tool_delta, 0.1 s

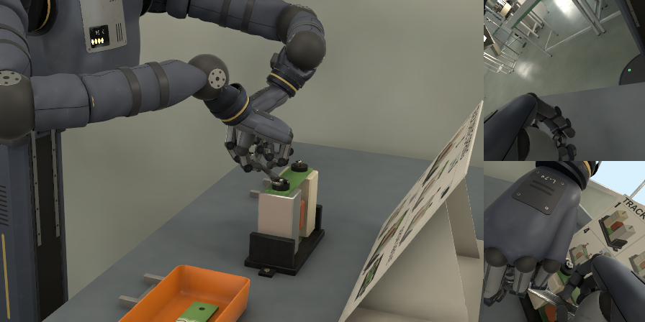R 58 447 1281, 6 99 14, 95 -10 29, 4, tips 18 31 107, 19 54 108, 7 45 64, -11 42 57, -22 41 52. L 28 449 1362, 4 99 -13, 96 0 29, 7, tips 15 -36 124, 23 -58 125, 6 -59 125, -10 -41 66, -22 -39 59. Base. Camera 585, 1 32 95, 100 -3 0

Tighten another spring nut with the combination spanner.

R505502502500500500496t499503497i500498499m500500500r500500500l500500500 L504499500500500500499t500500500i500501500m500501500r500500500l500500500 B500500500
